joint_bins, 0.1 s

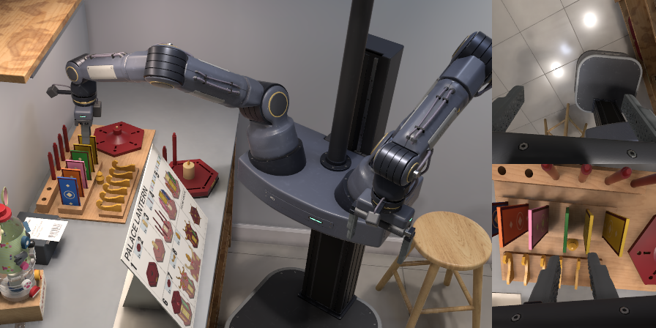R joints 12 52 -81 80 52 66 -40, 334 -627 180, 3 -5 -100, -76 -65 1, 30. L joints 2 -1 0 114 -22 67 6, 344 284 310, 0 0 -100, 0 -100 0, 110. Torso joints 585. Base. Camera 1337 581 1292, -66 -43 -62, -58 82 5

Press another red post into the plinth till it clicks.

139 135 132 103 129 137 140 70 128 128 128 128 128 128 128 255 128 128 128 128
